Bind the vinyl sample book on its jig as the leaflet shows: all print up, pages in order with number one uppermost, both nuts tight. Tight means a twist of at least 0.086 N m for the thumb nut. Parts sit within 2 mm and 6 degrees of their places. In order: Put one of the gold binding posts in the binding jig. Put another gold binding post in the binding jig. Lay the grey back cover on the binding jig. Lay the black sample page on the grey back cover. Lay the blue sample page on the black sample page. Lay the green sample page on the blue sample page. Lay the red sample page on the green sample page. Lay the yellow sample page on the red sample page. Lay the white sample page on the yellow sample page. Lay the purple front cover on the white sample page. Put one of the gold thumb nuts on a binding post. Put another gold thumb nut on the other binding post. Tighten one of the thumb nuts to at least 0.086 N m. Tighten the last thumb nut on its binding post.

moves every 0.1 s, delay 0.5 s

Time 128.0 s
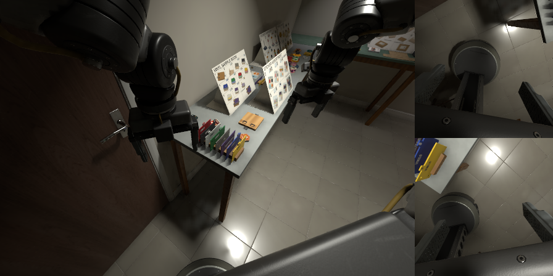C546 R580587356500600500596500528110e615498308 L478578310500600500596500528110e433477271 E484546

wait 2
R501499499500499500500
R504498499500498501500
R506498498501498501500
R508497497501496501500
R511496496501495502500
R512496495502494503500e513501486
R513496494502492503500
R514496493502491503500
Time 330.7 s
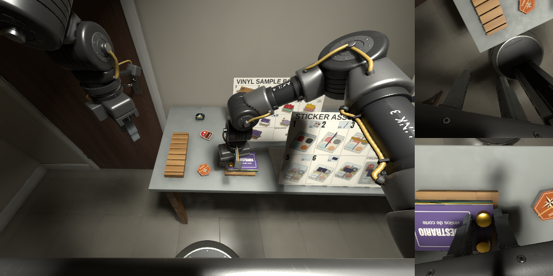C550 R525647335500600500410500457029e572538329 L448582320500600500577500436040e391497298 E500550

R500500499500441500500e500499500
R499499500500446500471e501501500
R500500500500467500500
R500500500500488500500
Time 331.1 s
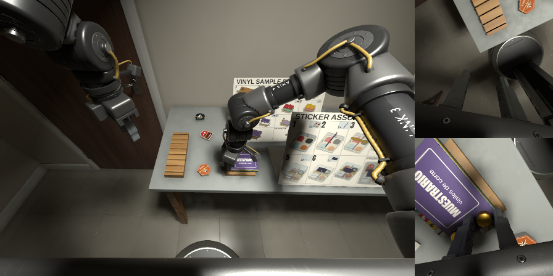C550 R525647335500600501476501403029e572538329 L448582320500600500577500436040e391498298 E500550

R500499500
hold
hold
hold
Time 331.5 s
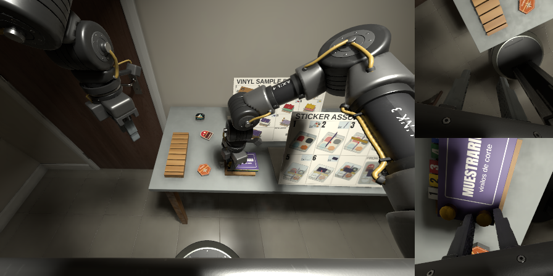C550 R525646335500600501547501412028e572537329 L448581320500600500577500436040e391497298 E500550

hold
R500500499500525500500
R500500499500550500500
R500499500500557500500
R500500500500559501500
R500500500500559501500
R500499500500558500500e504508500
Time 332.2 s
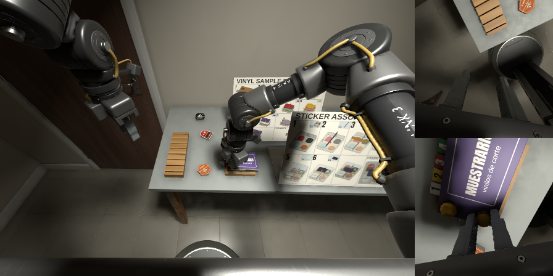C550 R525646335500600501544501410021e572538329 L448581320500600500577500436040e391497298 E500550

R500499500500558500500
R500499500500559500500
R500500500500558500500
R500500500500558500500
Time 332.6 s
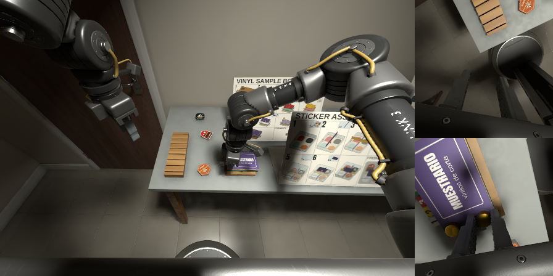C550 R525646334500600501459501409021e576544329 L448581320500600500577500436040e391497298 E500550

R500500500501559500500e503509500
R500500500501559500500
R500500500500559500500
R500500500500559500500e500500500
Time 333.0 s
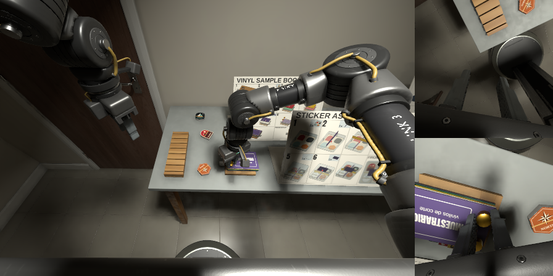C550 R525645334500600500404500474021e578547329 L448581320500600500577500436040e392497297 E500550

R500500500500559500500e499496501
R500500500500558500500
R500500500500559500500e501501500
R500500500501559500500e499496501
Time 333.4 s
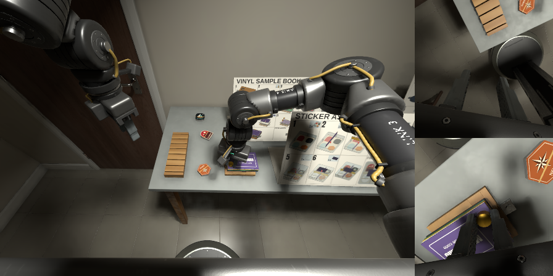C550 R525647334500600500419500558021e580553329 L448582320500600500577500436040e391498298 E500550

R500500500501558500500
R500500500500558500500e500498500
R500500500500559501500e501496500
R500500500500554500510
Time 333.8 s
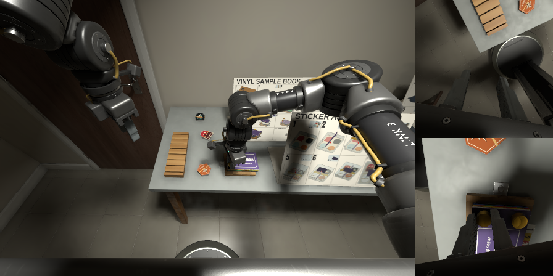C550 R525647334500600500494500600021e580553329 L448582320500600500577500436040e392497298 E500550

R500500500500533500508
R500500500501512500500
hold
R500499500500496500500
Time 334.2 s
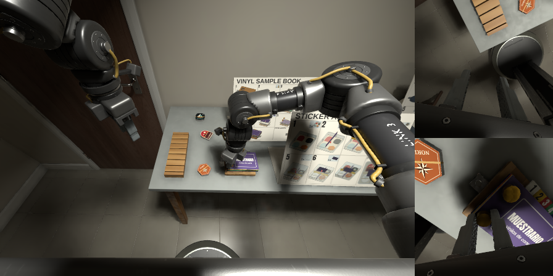C550 R525647334500600500574500567021e579552329 L448582320500600500577500436040e391498298 E500550

R500499500499476500500
R500500500500454500500e496491500
R500500500500444500500
R500500500500443500500
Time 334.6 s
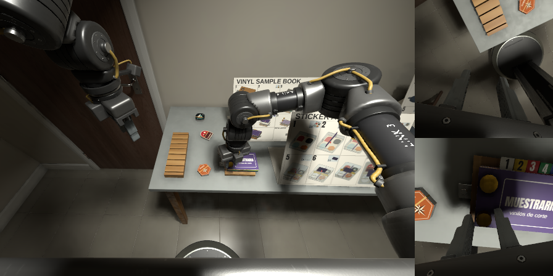C550 R525647334500600501595500532029e580554329 L448582320500600500577500436040e391497298 E500550

R500500500500442500500e495489500
R500500499500443500500
R500499499500443500500
R500499500500443500500e496488500
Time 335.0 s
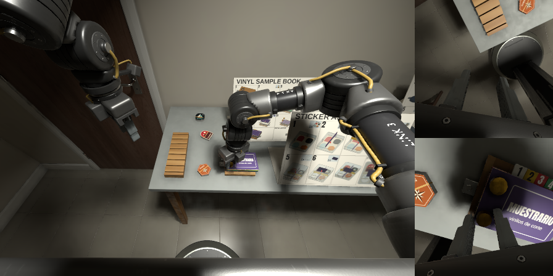C550 R525647335500600500578500563029e579552329 L448582320500600500577500436040e391498298 E500550

R501500500500443500500
R500500500500443500500
R500500500500443500500e492489499
R500500500500443500500
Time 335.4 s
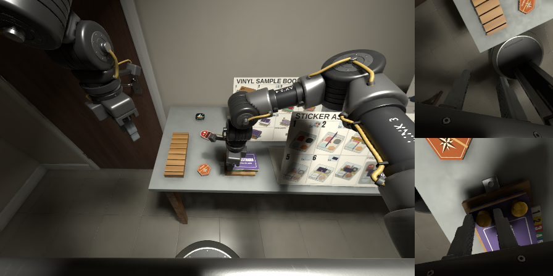C550 R525647334500600500491500600029e577546329 L448581320500600500577500436040e391497298 E500550

R500499500500443500500
R500499500500443500500e492488499
R501500500500443500500e493491499
R500500500500444500500e500499500
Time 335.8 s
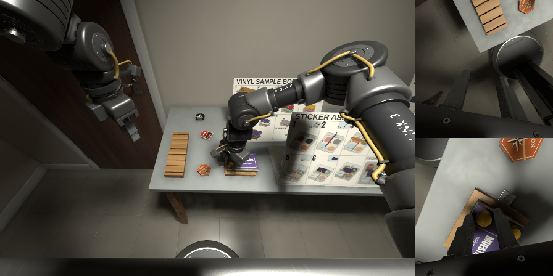C550 R525647334500600500418500558029e574542329 L448582320500600500577500436040e391498298 E500550

R500500499500443500500
R500500500500442500500e500500500
R500500500500443500500
R500500500500443500500e502501500
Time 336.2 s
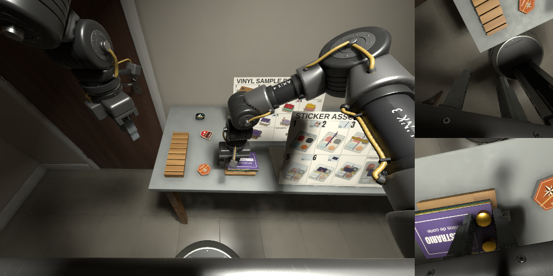C550 R525647335500600500403500475029e571537329 L448581320500600500577500436040e391497298 E500550

R500499500500443500500e502502500
R500499499500447500471
R500499499500466500500
hold
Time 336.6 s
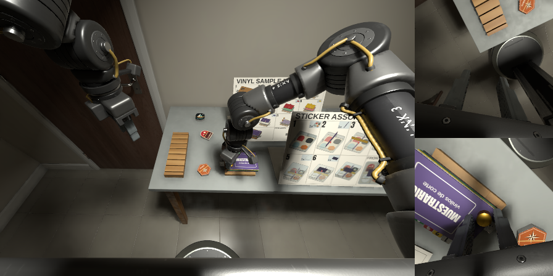C550 R525647334500600500456500410029e571536329 L448582320500600500577500436040e391497298 E500550

hold
hold
hold
hold
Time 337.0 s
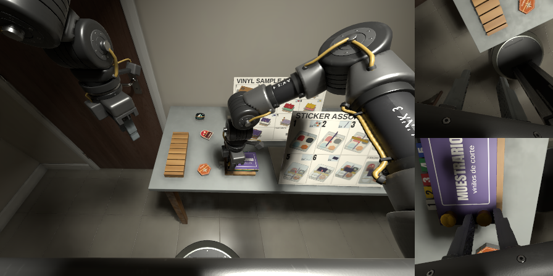C550 R525646334500600500527500404029e571536329 L448581320500600500577500436040e391497298 E500550

hold
R500500500500524500500
R500500500500549500500
R500500500500557501500
R500500500500558501500
R500500500500559500500e506509501
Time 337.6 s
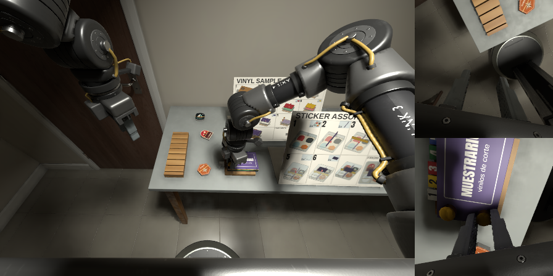C550 R525646334500600500537500407021e571536329 L448581320500600500577500436040e391497298 E500550

R500500500500558500500
R500500500500559500500
R500500500500559500500
R500500500500559500500e502510500
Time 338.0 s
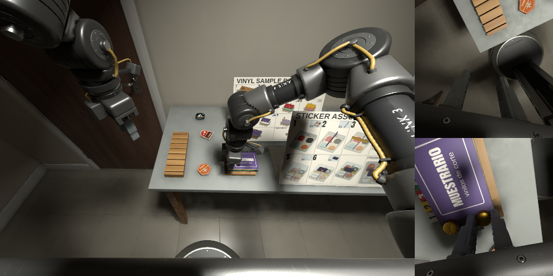C550 R525646334500600500469500405021e575541329 L448581320500600500577500436040e391497298 E500550

R500500500500559500500
R500500500500557500500
R500500500500558499500
R500500500500559500500e502508500 Le501500500
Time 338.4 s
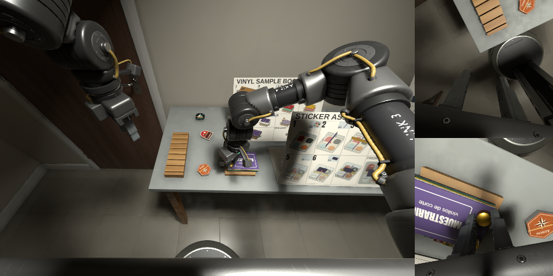C550 R525647334500600500407500464021e577546329 L448582320500600500577500436040e392497298 E500550

R500500499500558500500
R500500499500558500500e499500500 Le501500500
R500500500500556500500e499496501
R500500500500546500500
